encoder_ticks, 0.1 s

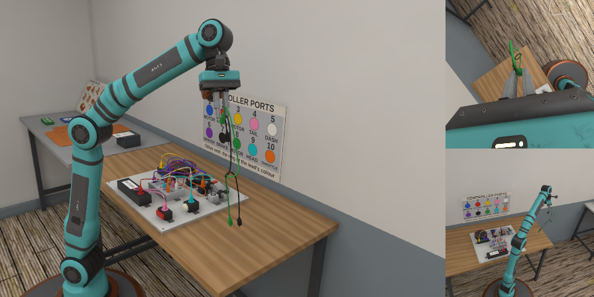R joints 63 5 53 -19 108 -131, 265 -560 489, -19 -31 -93, -86 51 0, 12. Base. Camera -463 -1189 725, 72 61 -33, 66 -75 3
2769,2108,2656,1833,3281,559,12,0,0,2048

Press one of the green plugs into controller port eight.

2756,2096,2658,1808,3249,520,0,0,0,2048
